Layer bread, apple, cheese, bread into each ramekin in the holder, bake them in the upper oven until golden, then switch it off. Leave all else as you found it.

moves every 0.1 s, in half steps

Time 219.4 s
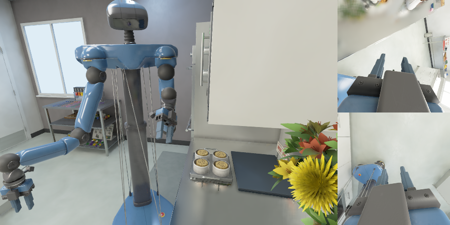C517 R339652397500600500404500471037e371599475 L494580413491568427433442454047e495603510

B461503553
B455502561
R498498506 B450502568
B446502573
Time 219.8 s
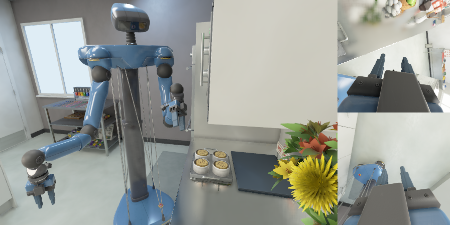C517 R362651402500600500411500455037e381599483 L512579445504567426442441444047e497603539

B442503579
B443502577
B445502576
B448502574
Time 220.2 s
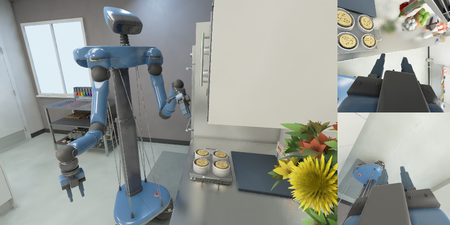C517 R392651413501600500424500435037e392599497 L527579491521567429458441431047e491603580

B451502570
B454501564
B457500556
B464500548
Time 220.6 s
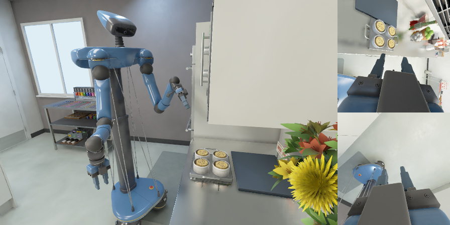C517 R411650428501600499437500422037e399598507 L529577529534566433470441425047e480602609

B473501538
B482502528
B490502517
B496502508
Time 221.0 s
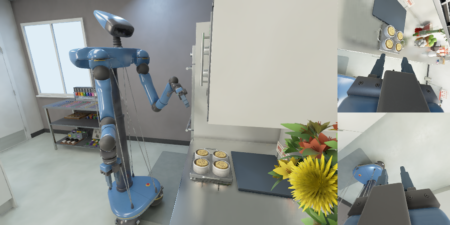C517 R425652434500600500446500416037e401598512 L532580547541568438479441422047e473602621

B495505508
B490511517
B483517529
B478523540
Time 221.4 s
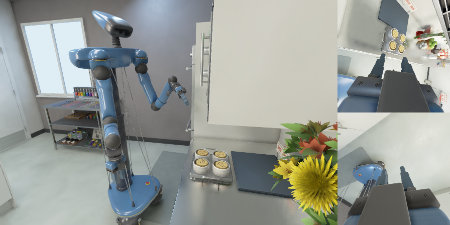C517 R431652441501600500450501413037e405598518 L532579559544568441483442421047e472602631

B473529550
B469534558
B465536564
B462538568
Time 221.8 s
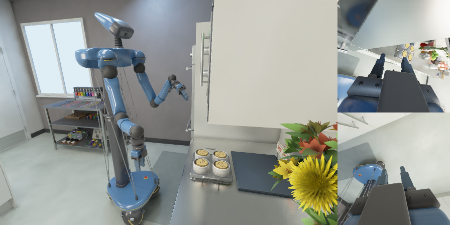C517 R457651469501600500466500406037e417598540 L537579603553567449497441419047e463602662

B460540571
B460543574
B461540572
B464536567
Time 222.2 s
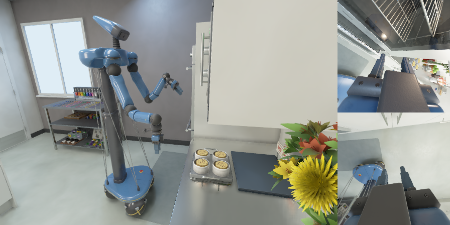C517 R479649512501600499487499401037e429595567 L528579660563567461514441421047e446601697

B467533562
B470529556
B474526548
B480523538
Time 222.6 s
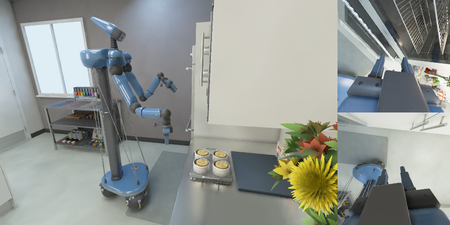C517 R493651545500600500505500400037e432595591 L515580700569567473528441424047e426601722

B486517529
B491510518
R503520468
hold
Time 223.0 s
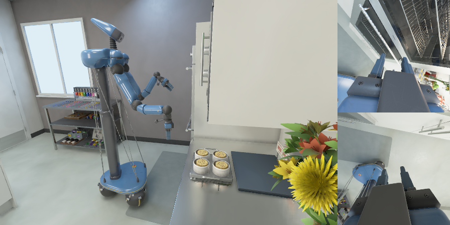C517 R494650557501600500510500401037e432595599 L507578713571567477532441426047e418601729

hold
hold
hold
hold
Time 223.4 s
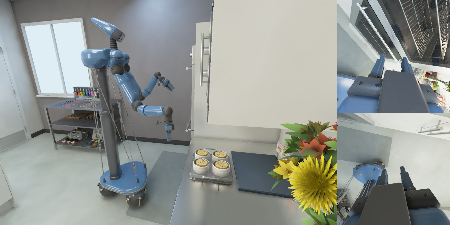C517 R496651556501600500510500401037e432595598 L509579711570567477533441426047e419601728

hold
hold
hold
hold
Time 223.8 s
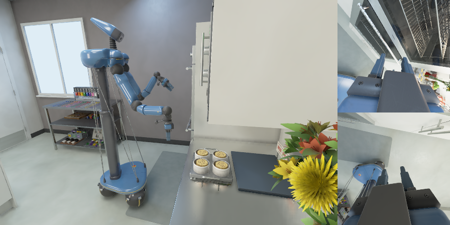C517 R495651556501600500510500401037e432595598 L508579711571567477532441426047e418601729

R506506499 L515496506496500498500
L524482517492502495500
L543462529485504492500
L560446537477504490500
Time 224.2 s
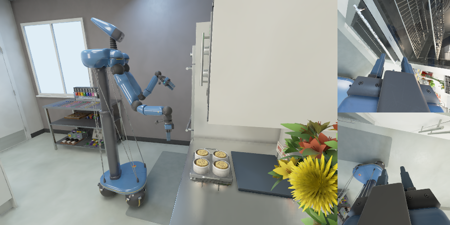C517 R495651556501600500510500401037e431595598 L511576714572564474530437428047e423599731

L572434542473506487500
L576426546471508487500
L577422550469508487500
L575422554469506487500
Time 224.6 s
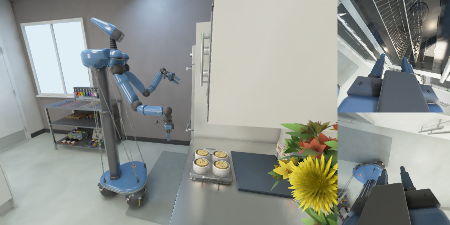C517 R495651556501600500510500401037e431595598 L528558725576548456519419444047e435590741

L573422556469506487500
L573420554467506486500
L571420552465504488500
L571418552461504490500
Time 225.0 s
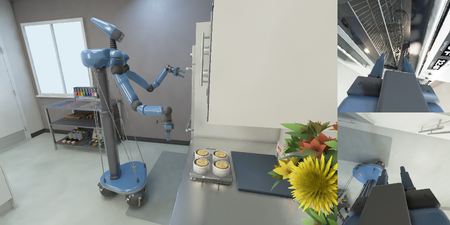C517 R495651557501600500510500401037e431595598 L543539738577528443509407465047e445579752

L571418552459504490500
L573420548459502490500
L584438519465500492500
L592460484474500495500
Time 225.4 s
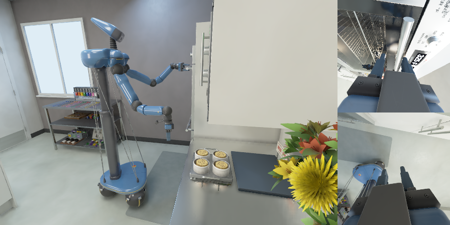C517 R495651557501600500510500401037e431595598 L559522747577505436501400494047e454564759

L583482459486500499500
L568498449
L549506457
L531506471502498500463
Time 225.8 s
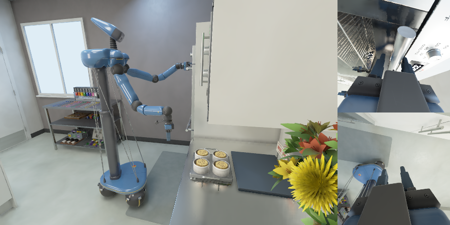C517 R495651556501600500510500401037e431595598 L573519739577500436500400500047e460553755

L518506486
hold
hold
hold
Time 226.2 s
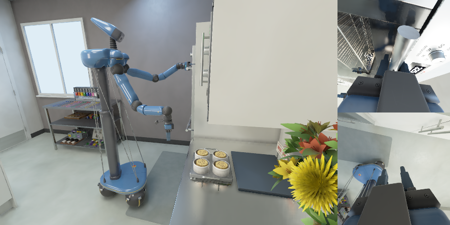C517 R495651556501600500510500401037e431595598 L574519738577500436500400500027e461552754

hold
hold
hold
L494510499
L480512502
